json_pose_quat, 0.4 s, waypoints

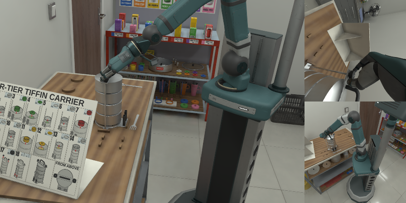R 500 -331 1148, 8 -66 -75, 99 11 1, 13, tips 15 27 124, 15 67 125, 7 44 74. Base. Camera 1325 459 1620, -74 -51 -45, -59 80 6
{"arm": {"position": [0.500, -0.331, 1.148], "rotation": [0.267, 0.624, 0.696, -0.235], "gripper": 0.013, "thumb": [0.015, 0.027, 0.124], "index": [0.015, 0.067, 0.125], "middle": [0.007, 0.044, 0.074]}, "base": [0.000, 0.000, 0.000]}

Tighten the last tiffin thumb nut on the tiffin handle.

{"arm": {"position": [0.501, -0.332, 1.148], "rotation": [0.197, 0.688, 0.671, -0.192], "gripper": 0.000, "thumb": [0.016, 0.048, 0.118], "index": [0.018, 0.046, 0.119], "middle": [0.007, 0.044, 0.069]}}
